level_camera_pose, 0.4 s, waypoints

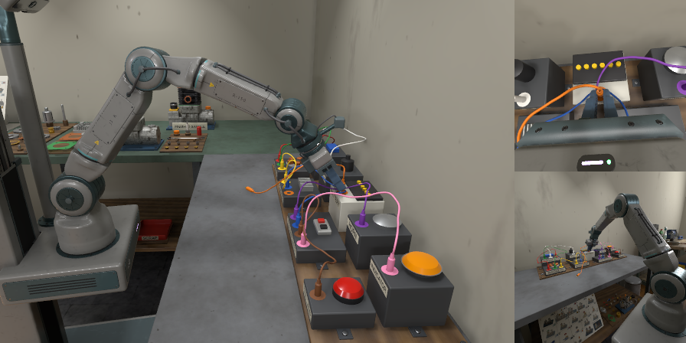R 211 376 844, 59 81 2, 4 -1 -100, 10. Camera 495, 0 37 93, 100 0 0
R553594461559581502504499400010

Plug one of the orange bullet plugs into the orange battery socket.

R553596461557582502504500400000
